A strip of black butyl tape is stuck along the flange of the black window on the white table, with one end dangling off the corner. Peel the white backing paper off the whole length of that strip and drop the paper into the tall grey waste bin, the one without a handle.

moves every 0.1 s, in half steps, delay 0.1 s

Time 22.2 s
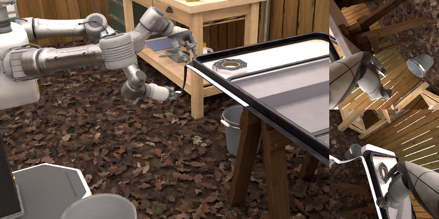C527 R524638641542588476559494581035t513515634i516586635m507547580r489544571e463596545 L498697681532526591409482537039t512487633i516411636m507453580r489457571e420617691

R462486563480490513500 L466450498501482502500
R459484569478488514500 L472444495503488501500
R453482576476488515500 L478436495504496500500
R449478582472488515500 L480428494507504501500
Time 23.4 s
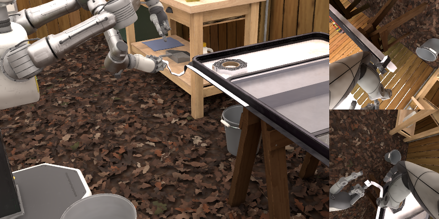C527 R495629685523572435524560576035t513515634i516586635m507547580r489544571e459582611 L489654677545504589416469544039t512487633i516411636m507453580r489457571e414581692

R474504525471488518500 L492442510524518500500
R484508509474488516500 L489454514522516499500e475448489
R494510496480490513500 L488466518517514499500e476450476
R497508493486494508500 L491478513511510500500e484468479
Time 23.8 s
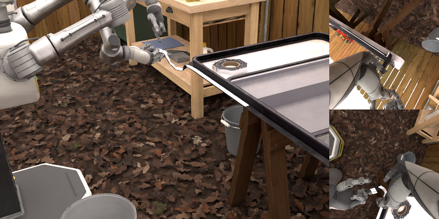C527 R491630689521561424509577564035t513515634i516586635m507547580r489544571e451585629 L487643679557490582422461549039t512487633i516411636m507453580r489457571e408569691

R498504495
hold
hold
L497498499
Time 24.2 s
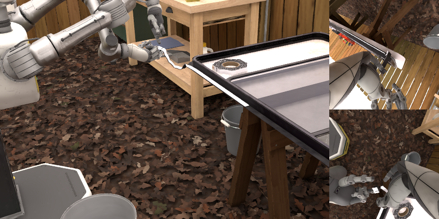C527 R491631688521558421506580560035t513515634i516586635m507547580r489544571e450587633 L487641680559487580424460550039t512487633i516411636m507453580r489457571e406564689

hold
hold
R498500496 L497498499
hold
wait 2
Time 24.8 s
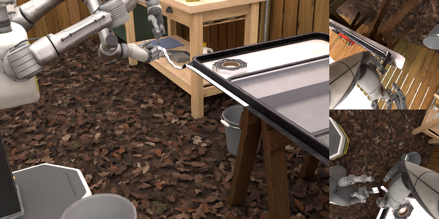C527 R491631688521558421506580560035t513515634i516586635m507547580r489544571e450587632 L487641680559487580423460550039t512487633i516411636m507453580r489457571e406564689

R495504494t500503500i500498500 L497498499
R492512488t501507500i500494500
R494518483t501510500i500491500e512502484
R497520479t502510500i500489500
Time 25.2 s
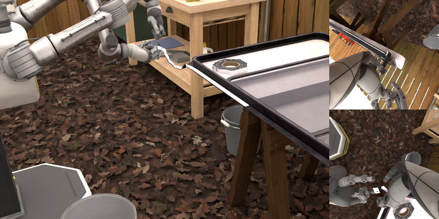C527 R490632687521558421506580560031t513518634i516584635m507547580r489544571e452587630 L487641680559487580423460550039t512487633i516411636m507453580r489457571e406564689

R498520477t501509500i500489500
R500520476t501507500i500495500
R501516478t500502500i500495500
R501512482t500502500
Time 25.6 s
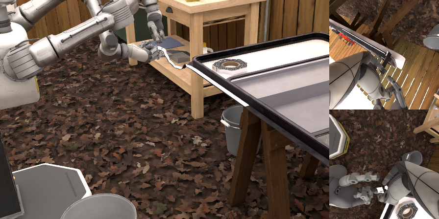C527 R491637682521558421506580560014t515529634i516572636m507547580r489544571e455587624 L487641680559487580423460550039t512487633i516411636m507453580r489457571e406564689

Rt500504499i501492498m500500499
Rt500499500i500499500m500501500
Rt500501500i500498500m500501500
Rt500507498i501493498m500500498r500500498
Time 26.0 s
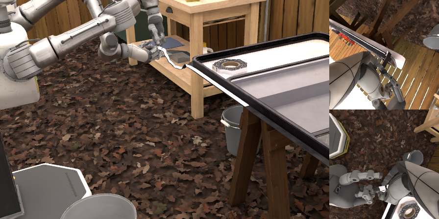C527 R491639680521558421506580560009t516532634i517567635m507547580r489544571e457588621 L487641680559487580423460550039t512487633i516411636m507453580r489457571e406564689

Rt500499500i500501500m500499500r500499500
Rt500499501r500500501
R497500499t499499502i499502502
R497504499t501503501i500498501m500500501
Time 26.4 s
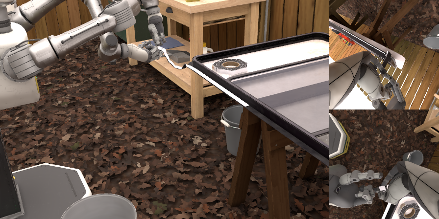C527 R491639680521558421506580560008t516532634i517567635m507547580r489543571e457588622 L487641680559487580423460550039t512487633i516411636m507453580r489457571e406564689

R500504500t501506500i500495500
R500502500t501506500i501493500
R497500499t501506500
Rt501505500i501494500
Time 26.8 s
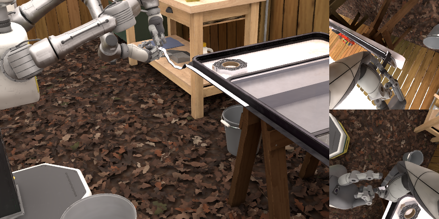C527 R491640680521558421506580560002t516537634i517563636m507547580r489544572e457588622 L487641680559487580423460550039t512487633i516411636m507453580r489457571e406564689

Rt501505500i501494500
Rt501505500
Rt500501499i500497499
Rt502516494i503483493m500500498r500500498
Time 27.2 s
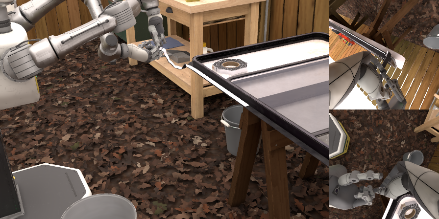C527 R491640680521558421506580560000t517542635i518557636m507547580r489544572e457588621 L487641680559487580423460550039t512487633i516411636m507453580r489457571e406564689

Rt504530486i506470485m500500496r500500497
Rt506541479i507462477r500500497
Rt506541479m500500496r500500497
R499494498t506541480m500500497r500500497 Lt501496501i500503500
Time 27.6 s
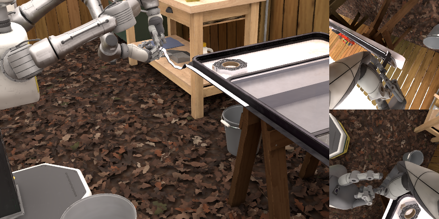C527 R491640680521558421506580560000t517541635i519553635m507547577r489544569e457588621 L487641680559487580423460550039t512487633i516411636m507453580r489457571e406564689

R500488496t506541480m500500497r500500497 Lt501495501i500504500
R502486495t506541480m500500497r500500497 Li500504500
R504486494t506541479m500500497r500501497 Li500505500
R505488496t506541479m500500497r500501497 Li500505500
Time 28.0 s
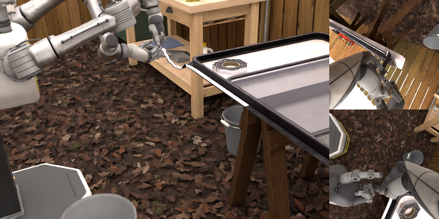C527 R492638679520558421506579560000t517542635i519553635m507547573r489544565e457588621 L487641680559487580423460550033t513483634i516414636m507453580r489457571e406564689

R503488497t506541479m500500497r500501497 Lt500499500i500505500
R503490497t506541479m500501497 Lt500497500i500506500
R501492497t506541479r500501498 Lt501496500i500507500
R499494498t506541479 Lt501496500i500507500
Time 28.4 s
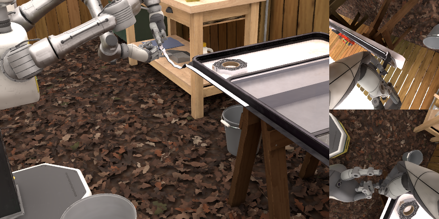C527 R493636678520558421506579560000t517542635i519553635m507547569r489545562e457587621 L487641680559487580423460550029t513481634i516418636m507453580r489457571e406564689

Rt506541479m500501499r499501499 Lt501495500i500507500
Rt506541479 Lt501495500i500508500
Rt506541479 Lt501495500i500508500
Rt506541479 Lt501495500i500508499
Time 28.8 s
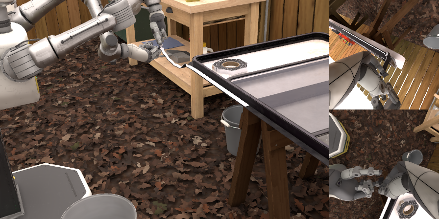C527 R493635678520558421506579560000t517542635i519553635m507549568r489546560e457587621 L487641680559487580423460550020t514475634i516426636m507453580r489457571e406564689

Rt506541479 Lt501495500i501509499
Rt506541479 Lt501495500i501508499
Rt506541479 Lt501495500i501507500
Rt506541479 Lt501495500i501507500
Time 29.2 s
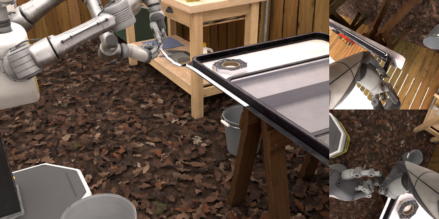C527 R493635678520558421506579560000t517542635i519553635m507549568r488546560e457587621 L487641680559487580423460550010t515470635i517434636m507453580r489457571e406564689

Rt506541479 Lt501495500i501507500
Rt506541479 Lt501495500i501508499
Rt506541479 Lt501495500i501508499
Rt506541479 Lt501495500i501508498
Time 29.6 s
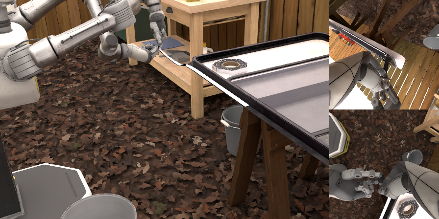C527 R493635678521558421506579560000t517542635i519553635m507549568r488546560e457587621 L487641680559487580423460550000t516463635i518442636m507453580r489457571e406564689

Rt506541479 Lt501495500
Rt506541479 Lt501494500i500502500
Rt506541479 Lt501497499
Rt506541479 Lt502484494i503517493m500500498r500500499
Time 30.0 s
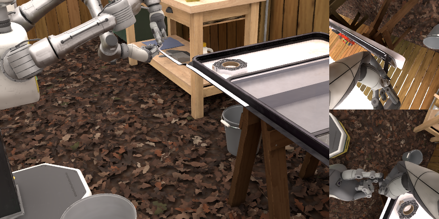C527 R493635678520558421506579560000t517542635i519553635m507549568r488546560e457587621 L487641680559487580423460550000t517460635i518443636m507453580r489457571e406564689

Rt506541479 Lt503472487i506532485m500500496r500500497
Rt506541479 Lt505462480i508540476
Rt506541479 Lt505462481i508540477m500500497r500500497
Rt506541479 Lt505462480m500500497r500500497
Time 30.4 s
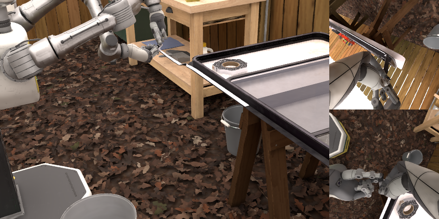C527 R493635678520558421506579560000t517542635i519553635m507549568r488546560e457587621 L487641680559487580423460550000t517459635i518444636m507453577r489457569e406564689

Rt506541479 Lt505462480m500500497r500500497
R504498494500502500500t506541479 L499498503t505462480m500500497r500499497
R512500484503502501500t506541479 L501496508t505462480m500500497r500499497
R523502472504502500500t506541479 L502498514498498501500t505462480m500500497r500499497
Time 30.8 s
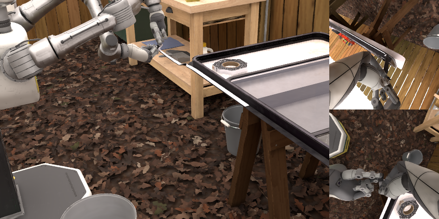C527 R494635678520558421506579560000t517542635i519553635m507549568r488546560e457587620 L487641680559487580423460550000t517459635i518444636m507453573r489456565e406564689

R533504461506504499500t506541479 L505500520496498502500t505462480m500500497r500499497e500498504
R541506451508506499500t506541479 L507502525495498502500t505462480m500500497e497494497
R547508444508506499500t506541479 L506504528495498502500t505462480m500499498r500499498e498496501
R554508439510506498500t506541479 L507512530495498502500t505462480m500499498r500498499
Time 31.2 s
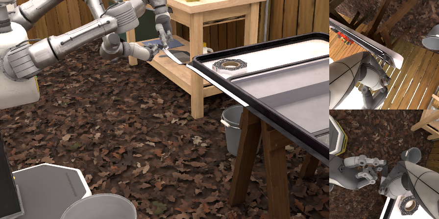C527 R501637670518562424508577564000t517542635i519553635m507549568r488546560e461587612 L488641684558490581423460550000t517459635i518444636m507453570r489455561e405562689

R558508434511508500500t506541479e517506440 L506518532493496503500t505462480
R561508431513508499500t506541479 L506530532491496504500t505462480
R559506432514510498500t506542478 L508538532491496504500t505462480
R558508430514510498500t506542478 L508550527491496504500t505462480
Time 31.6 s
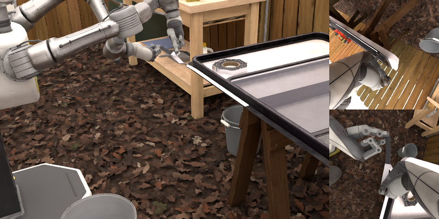C527 R513639657514568428512571569000t517541635i519553635m507549568r488546560e465588598 L490646691556495582423461550000t517459635i518444636m507452568r489453560e406564693

R561508431514510498500t506542478 L509562525491496504500t505462480
R558508434516510497500t505542478 L510572517489498505500t505462480
R554506439518512496500t506542478 L512580512489498505500t505462480
R545504445516512497500t505541479e504510461 L516584506489496505500t505462480
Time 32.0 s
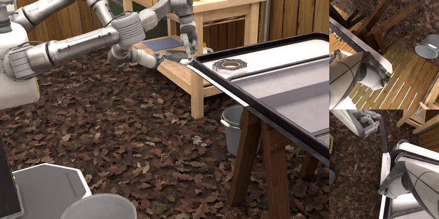C527 R527642642509576436519562576000t517541635i519554635m507549568r488546560e468592585 L493660696554503584423461551000t517459635i518444636m507452568r489453560e410574697

R537502455516512497500t506541479e503510468 L521584497489496505500t505462480
R529502463514510498500t506541479e501510473 L524584489491496504500t505462480
R524502470514510498500t506541479 L528582483491498504500t505462480
R518500477514510498500t506541479 L534578478490498502500t505462480
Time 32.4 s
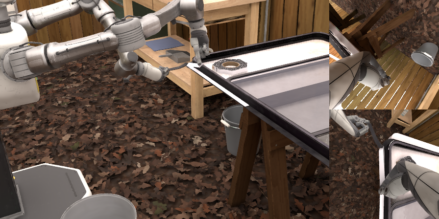C527 R536644632505584446527551581000t517541635i519553635m507549568r488546560e469594575 L498681695550512586422462551000t517459635i518444636m507452568r489453560e417594696

R513498481514508498500t506541479 L539572474490498502500t505462480
R509498485513508499500t506541479 L542568466491498504500t505462480
R504498489513508499500t506541479 L545564462491498504500t505462480
R504494485510508498500t506541479 L540550467492500501500t505462480
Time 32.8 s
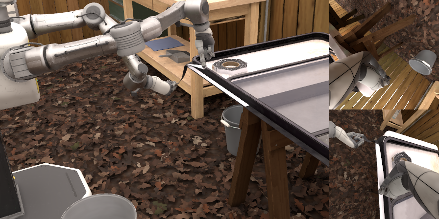C527 R539644628502589454533543584000t517541635i519553635m507549568r488546560e468595569 L507697689547519586422463551000t517459635i518444636m507452568r489453560e420611689

R506488473506506499500t506541479 L530532473t505462480e499568498
R510480458t506541479 L517514484497502499500t505462480e497548512
R516474447502500499500t506541479 L505504496t505462480
R518470437t506541479 Lt505462480
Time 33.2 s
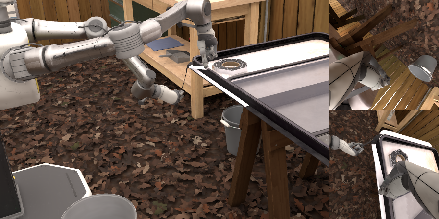C527 R541642623501591458536539585000t517541635i519553635m507549568r488546560e468595565 L513704684547521586422464551000t517459635i518444636m507452568r489453560e420620689

R516472434t506541479 Lt505462480
R515474441t506542478 Lt505462480
R513478455t506542478 Lt505462480
R507484471t506542478 Lt505462480
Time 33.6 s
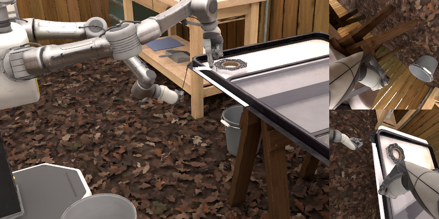C527 R546636608502591459536538585000t517541635i519554635m507549568r488546560e466593559 L513704684547521586422465552000t517459635i518444636m507452568r489453560e420620689

Rt506542478 Lt505462480
Rt506542478 Lt505462480
Rt506542478 Lt505462480
Rt506542478 Lt505462480
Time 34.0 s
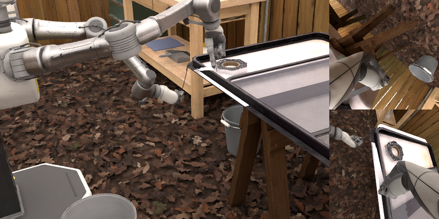C527 R547635605502591458536538585000t517541635i518553635m507549568r488546560e466593558 L513704684547521585422465552000t517459635i518444636m507452568r489453560e420620689

Rt506542478 Lt505462480
Rt506542478 Lt505462480
R497496503t506542478 L499498503t505462480
Rt506542478 Lt505462480
Rt506542478 Lt505462480
Rt506542478 Lt505462480
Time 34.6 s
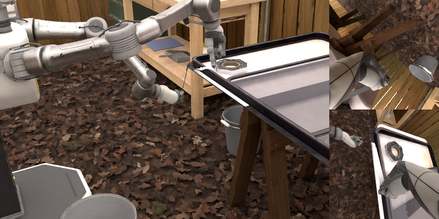C527 R547635606502591458536538585000t517541635i518553635m507549568r488546560e466593559 L513704684547521585422465552000t517459635i518444636m507452568r489453560e420620689

Rt506542478 Lt505462480
Rt506542478 Lt505462480
Rt506542478 Lt505462480
Rt506542478 Lt505462480
Rt506542478 Lt505462480
R498498496500502500500t506542478 Lt505462480
R505498482501504497500t506542478e501498502 Lt505462480
R514500463500506496500t506542478 Lt505462480
R521498444501508493500t506542478 Lt505462480
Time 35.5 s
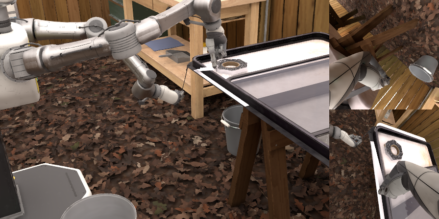C527 R548635603502591459538538585000t517541635i519553635m507549568r488546560e466592558 L513704684547521585422465552000t517459635i518444636m507452568r489453560e420621689

R528500435502510490500t506542478 Lt505462480
R532500424503512488500t506542478 Lt505462480
R532500420502514486500t506542479 Lt505462480
R531500414501514487500t506542479e492506473 L496498502t505462480
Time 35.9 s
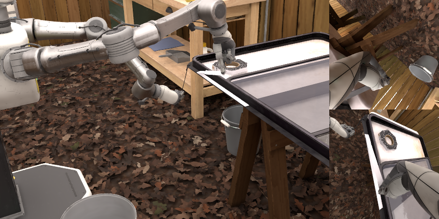C527 R555636588505592460547533582000t517541635i519553635m507549568r488546560e465594552 L513704684547521585422465552000t517459635i518444636m507452568r489453560e420620689

R531500412501514487500t506542479e493506475 Lt505462480
R530498410502516486500t506542479e493508475 Lt505462480
R529496408504516485500t506542478 Lt505462480
R526496407502516486500t506542478 Lt505462480
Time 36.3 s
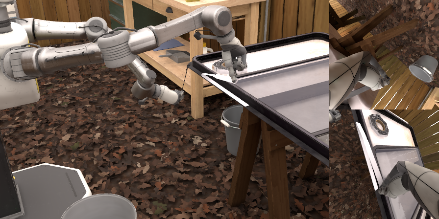C527 R563636569509591461559527576000t517541635i519553635m507549568r488546560e462594545 L513704684547521585422465552000t517459635i518444636m507452568r489453560e420620689

R522496407502516484500t506542478 Lt505462480
R520496408502516484500t506542478 Lt505462480
R519494406502516484500t506542478 Lt505462480
R516492405502516484500t506542478 Lt505462480
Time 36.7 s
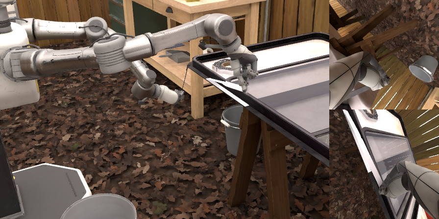C527 R568636549514591461570518569000t517541635i519553635m507549568r488546560e460596538 L513704684547521585422465552000t517459635i518444636m507452568r489453560e420620689

R512492405502516484500t506542478e494506481 Lt505462480
R510492406503516483500t506542478e492504482 Lt505462480
R508490405503518483500t506542478e493506484 Lt505462480
R503490404503518483500t506542478 Lt505462480
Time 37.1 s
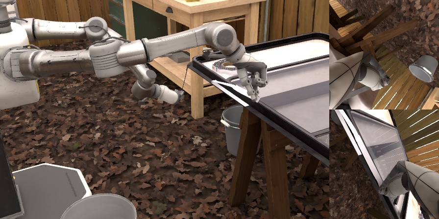C527 R572635525520590461581507558000t517541635i519553635m507549568r488546560e456598531 L513704684547521585422465552000t517459635i518444636m507452568r489453560e420620689

R499488406502518484500t506542478 Lt505462480
R497488405502518484500t506542478 Lt505462480
R494486404503518483500t506542478 Lt505462480
R490484406503518481500t506542478 Lt505462480
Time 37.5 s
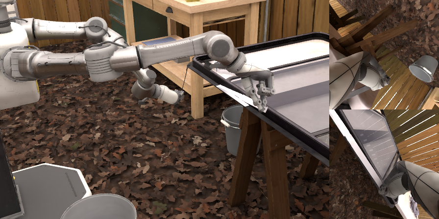C527 R573633507525589461587497549000t517541635i519553635m507549568r488546560e454599527 L513704684547521585422465552000t517459635i518444636m507452568r489453560e420620689

R486482405501518482500t506542478 Lt505462480
R482484407502518484500t506542478 Lt505462480
R481482408503518483500t506542478 Lt505462480
R477482410503518483500t506542478 Lt505462480
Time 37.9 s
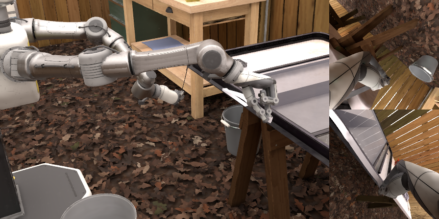C527 R571630486530586459592486536000t517541635i519552635m507549568r488546560e451600522 L513704684547521585422465552000t517459635i518444636m507452568r489453560e420620689

R472478409503520483500t506542478 Lt505462480
R468478409503520483500t506542478 Lt505462480
R465478413501518482500t506542478e484498479 Lt505462480
R461476414501518482500t506542478 Lt505462480
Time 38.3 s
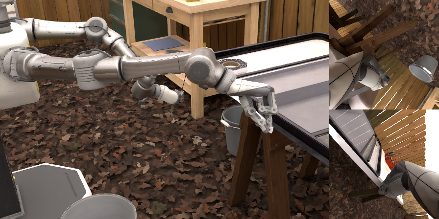C527 R566626466534584457594474523000t517541635i519552635m507549568r488546560e447601517 L513704684547521585422465552000t517459635i518444636m507452568r489453560e420620690

R458474416502518484500t506542478 Lt505462480
R454476418503518483500t506542478 Lt505462480
R452476418502518484500t506542478 Lt505462480
R450474424502518484500t506542478 Lt505462480
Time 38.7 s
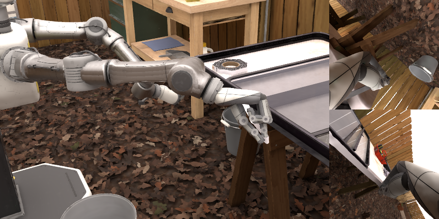C527 R558621447538580454592462510000t517541636i519552635m507549568r488546560e441599511 L513704685547521585422465552000t517459635i518444636m507452568r489453560e420620690

R451472430502516486500t506542478 Lt505462480
R452474436503514488500t506542478 Lt505462480
R454478442501514488500t506542478 Lt505462480
R457480449501514488500t506542478 Lt505462480
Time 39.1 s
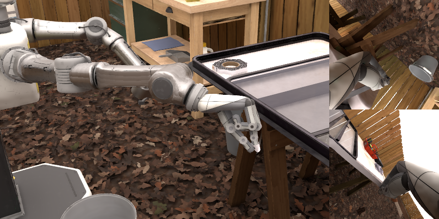C527 R549616431540577451588453498000t517541635i519552635m507549568r488546560e436599506 L513704685547521585422465552000t517459635i518444636m507452568r489453560e420620690

R460480454502512490500t506542478 Lt505462480
R459480457500510491500t506542478 Lt505462480
R461482463500510491500t506542478 Lt505462480
R459482462500510491500t506542478 Lt505462480
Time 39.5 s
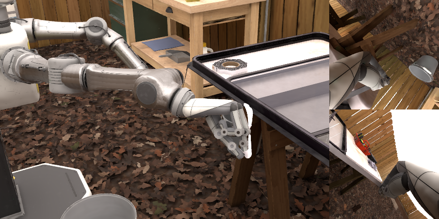C527 R541612420542575448584447491000t517541635i519552635m507549568r488546560e432598503 L513704684547521585422465552000t517459635i518444636m507452568r489453560e420621690

R459480462503510492500t506542478 Lt505462480
R459480463501510493500t506542478 Lt505462480
R461482467501510493500t506542478 Lt505462480
R465484472501508493500t506542478 Lt505462480
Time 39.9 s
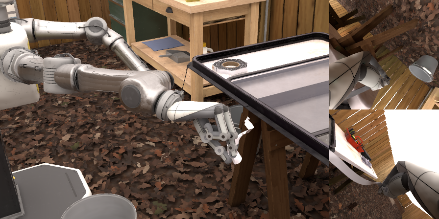C527 R534608411542573446580442484000t517541636i518553635m507549568r488546560e429597502 L513704684547521585422465552000t517459635i518444636m507452568r489453560e420621690

R472488482502506495500t506542478 Lt505462480
R484494494t506542478 Lt505462480
Rt506543478 Lt505462480
Rt506543478 Lt505462480
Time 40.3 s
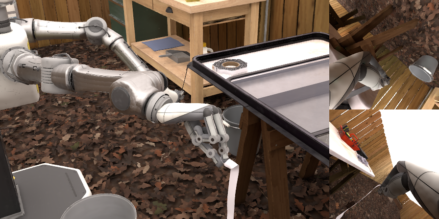C527 R530607407543572446577440481000t517540636i518553635m507549568r488546560e428597501 L513704685547521585422465552000t517459635i518444636m507452568r489453560e420621690

Rt506542478 Lt505462480
Rt506542478 Lt505462480
Rt506543478 Lt505462480
Rt506543478 Lt505462480
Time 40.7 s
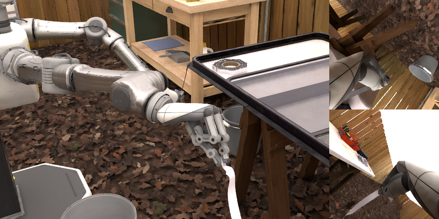C527 R530607407542572446578440480000t517540636i519553635m507549568r488546560e428597501 L513704684547521585422465552000t517459635i518444636m507452568r489453560e420621690

R494496505499500498500t506543478 Lt505462480
Rt506543478 Lt505462480
Rt506543478 Lt505462480
Rt506543478 Lt505462480
